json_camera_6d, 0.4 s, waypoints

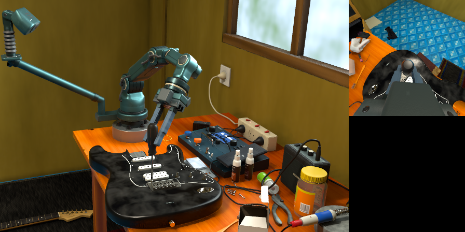R -57 62 1178, -40 89 -23, -81 -22 55, 25. Camera 1359, 3 -94 -34
{"arm": {"position": [-0.057, 0.062, 1.178], "rotation": [-0.435, -0.399, -0.807, -0.808, -0.222, 0.546], "gripper": 0.025}}

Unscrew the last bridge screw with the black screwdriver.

{"arm": {"position": [-0.057, 0.071, 1.180], "rotation": [-0.380, -0.385, -0.841, -0.856, -0.198, 0.477], "gripper": 0.000}}
